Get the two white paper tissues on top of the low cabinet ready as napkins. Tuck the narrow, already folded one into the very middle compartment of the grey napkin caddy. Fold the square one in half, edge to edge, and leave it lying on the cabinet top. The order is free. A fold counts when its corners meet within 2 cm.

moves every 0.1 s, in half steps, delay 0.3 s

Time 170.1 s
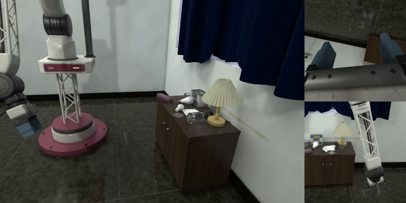C522 R389599399542589484468531590094e359409464

hold
R512500507498496502500
R531500518496488502497
R556500534494478504500
R578500550491468507494
R594500561489462509500
R603500566487458509496
R609500568487456507500
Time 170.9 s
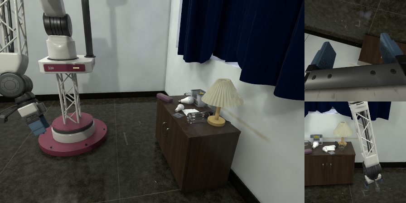C522 R400599406542590487454534582090e366409468

R611500569487456507500
R609500568487456507500
R609502568489454507495
R609500568490454505500e578498536
R609500568490454505500
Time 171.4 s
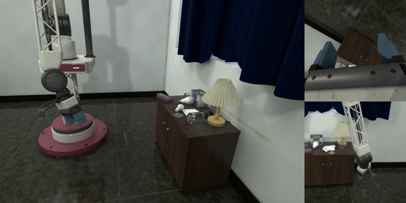C522 R426599422539592491426537556086e382408478

R609500570490454505500
R609500568488454505495
R609500566488456503500
R611502567488456501500
R611502569486456501500
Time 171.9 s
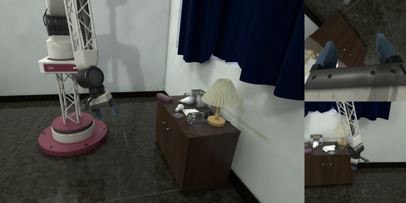C522 R459600442536593498407536512076e406408492

R609500568486454501495
R609498566486454501500
R609500568486456499500e565510547
R611502567484456499500
R609502566484456499495
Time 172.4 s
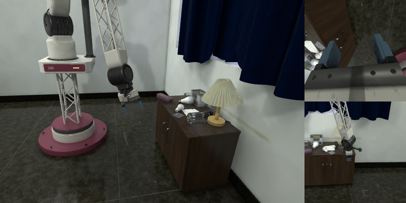C522 R488600461534594501411532468071e424411506

R609500568484456499500
R611500567484456499500
R611502567484454499500
R611500567484454499495
R607502568484456501500
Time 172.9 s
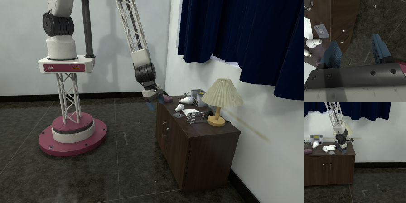C522 R518600479534594501432525431066e441415519

R611500567484456499500
R609502568484456499500
R611500569484456499496e565520543
R607502564486456499500
R600502560486460499500
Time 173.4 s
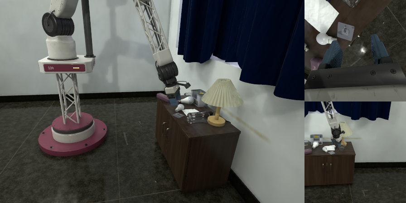C522 R547601497534594500467513406061e457420531

R582500550488466499500
R561500539490474499500
R536500523494486500500
hold
R504500500
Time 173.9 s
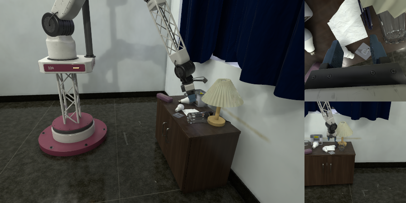C522 R571601512534594501500501400057e470425541

hold
R500500500500500500488
R508510501498496496500
R520526504493490489471
R533544509487486485500
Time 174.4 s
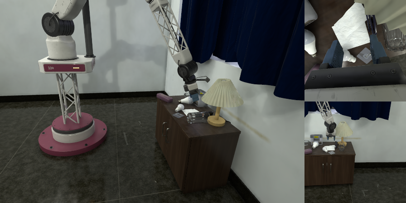C522 R573601513534594500502500400057e471426542

R545552511483482481473
R549556512484482479500e472604526
R545556509484482479500e460616527
R542552507485484481496e454618527
R538546505487486483500e456608521
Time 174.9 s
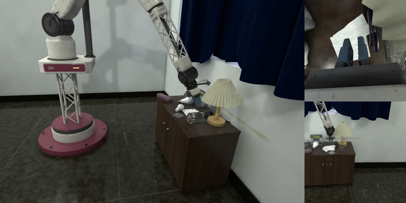C522 R583612515547588496515488402010e469443546

R534538501491490487500e473588514
R529530494e494560504
R523522492
R512510495
hold
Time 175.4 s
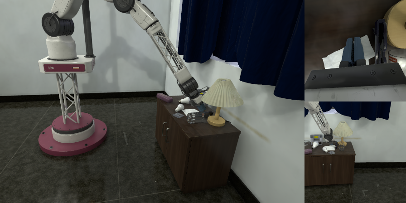C522 R592624515558582493523476406003e463467549

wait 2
R500502500
R500504500
R500504500
R500506500
hold
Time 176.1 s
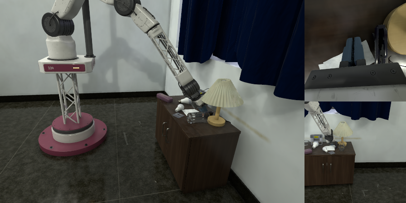C522 R594625515558581493522476406003e464469549

hold
R508504503
R516504507
R523504512
R525504514
R525504512
R523504510
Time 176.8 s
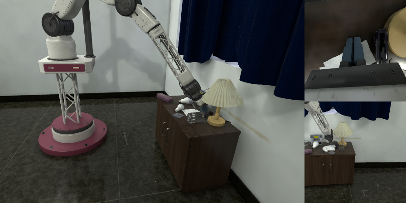C522 R597625516558581493523476406003e466469549

R525504510
R523504512
R525504512
R525504512
R517504509
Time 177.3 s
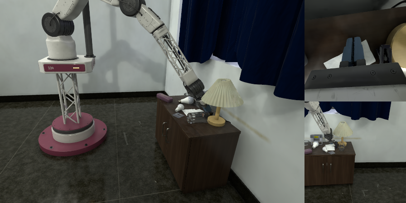C522 R603625519558581493523476405002e472469550

R510504505
hold
hold
R498502500500500500505
R488498505502498502500
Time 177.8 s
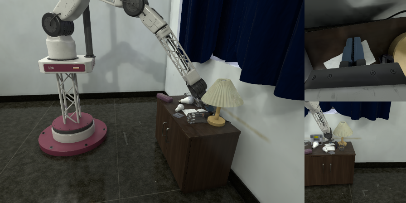C522 R607625521558581493522476406003e476469551

R475492510506494504510
R469492518511488511500
R464498525515482515508
R462498529519480517500
R460502529519480517503
R468506524515484515500
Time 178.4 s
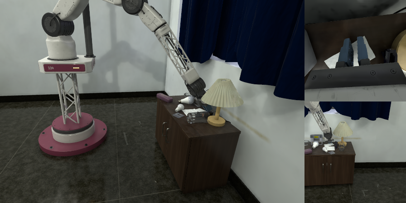C522 R602624524553585501530483406019e476463550

R475514518511488511500
R485508509
R494504502502498502500
hold
hold
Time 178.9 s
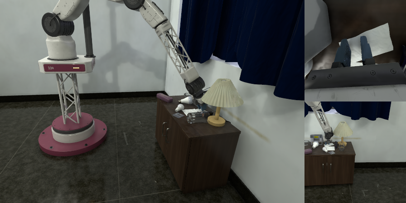C522 R593626530541589520544499410024e477461548

hold
hold
R500494500
R500488502500498500500
R497488508500490500500
R493494512500482500500
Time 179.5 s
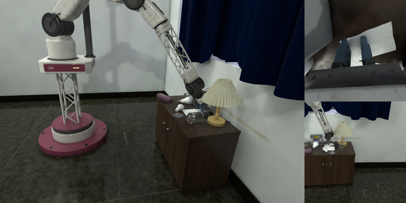C522 R593626530541589520544500410024e477461547

R493504510500486500500
R498510504
hold
hold
hold
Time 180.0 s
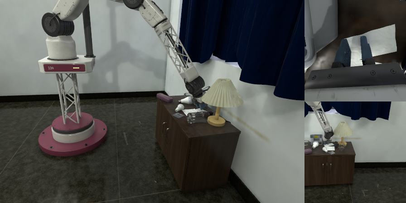C522 R592625532539589523552500415024e476460548

R500504500
R500506500
R500506500
R500506500
R500508500
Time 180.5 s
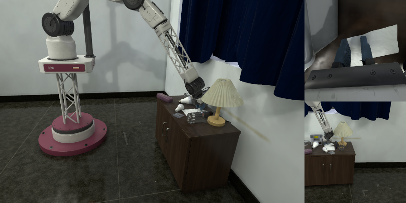C522 R592626532539589523552500415024e476461548

hold
R500506500500500500490
R500506500500500500490
R500506500500500500490
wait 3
R498506502500500500493
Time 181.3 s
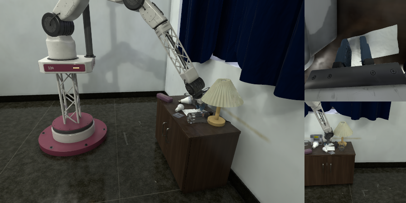C522 R592626531539589523552500415014e476461548

R498506502500500500493
R498506500502500500493
hold
R500506502500500500500
R500506502500500500495
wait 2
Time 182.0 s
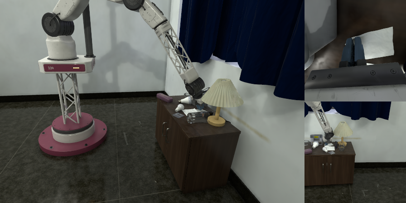C522 R592626532539589524552500415004e476461548

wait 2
R488482499
R478464498
R474446498
R470442500502504500500
R474442502506516502500
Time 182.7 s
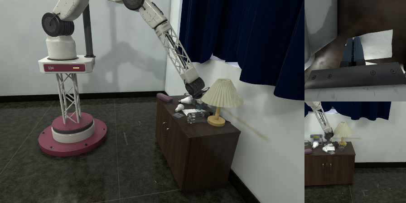C522 R590624531539589524552500415002e474457548

R477450506510528505500
R477454510514532505500
R479454512516534505500
R483458515514536505500
R489462519514536505500
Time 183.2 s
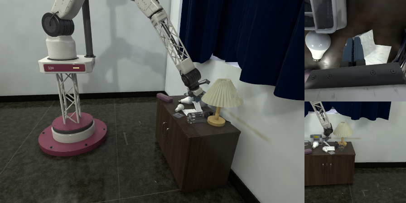C522 R583610532541589523539506408002e468442549

R493470519514534503500
R496476520514534499500
R500484520514534497500
R502486522514536495500
R502488522514536495500
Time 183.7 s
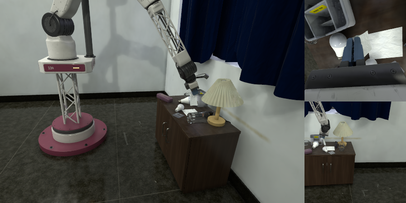C522 R580599537545587520508519402002e464433553

R502488524514536495500
R504490524514536495500
R506490525513534493500
R506492527513534493500
R506490527514536495500
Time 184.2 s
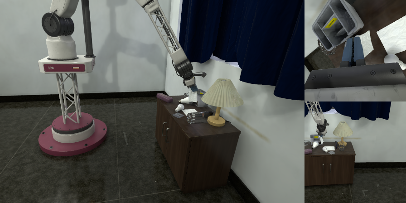C522 R580596543554582515477532408002e458432559

R504490524514536495500
R506490525514534495500
R504492526512534495500
R504490524512534495500
R503492518510526497500
